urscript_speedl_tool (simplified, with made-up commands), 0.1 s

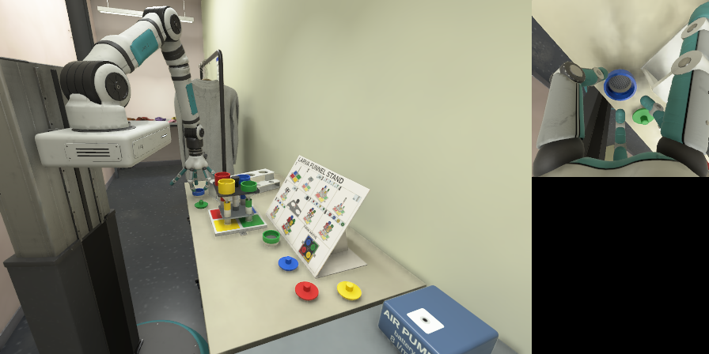R -312 419 1084, 0 100 0, 43 0 -90, 70, tips 0 -43 147, 111 -36 131, 26 35 147, -25 35 147, -112 -37 129. Base. Camera 473, 1 32 95, 100 -2 0

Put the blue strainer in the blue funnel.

speedl(in_tool([-0.002, 0.001, 0.014, 0.00, 0.00, 0.00]), a=5)
rq_move(142)
set_thumb([0.000, 0.000, 0.000])
set_index([0.000, 0.000, 0.000])
set_middle([0.000, 0.000, 0.000])
set_ring([0.000, 0.000, 0.000])
set_little([0.000, 0.000, 0.000])
set_base([0.000, 0.000, 0.00])
